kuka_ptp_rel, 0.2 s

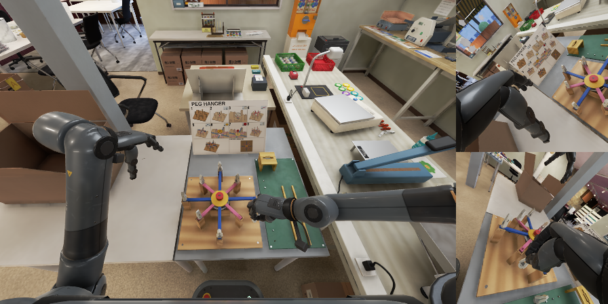R joints 59 81 -108 122 -74 -4 135, 355 -101 156, 8 17 -98, 47 86 19, 0, tips 17 40 123, 24 51 123, 6 59 125, -13 41 58. L joints 6 20 4 140 31 -107 2, 460 254 341, -1 1 -100, -94 34 1, 96, tips 17 13 122, 29 -106 123, 6 -107 125, -18 -107 121. Torso joints 747. Base. Head 0 49. Camera 130 1 756, 66 0 -75, 0 -100 0

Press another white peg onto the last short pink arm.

R: PTP_REL {A1 -6.38, A2 -2.99, A3 11.56, A4 -1.77, A5 5.61, A6 10.45, A7 -9.74}
L: PTP_REL {A1 0.13, A2 -0.03, A3 0.24, A4 -0.30, A5 0.17, A6 0.03, A7 -0.19}
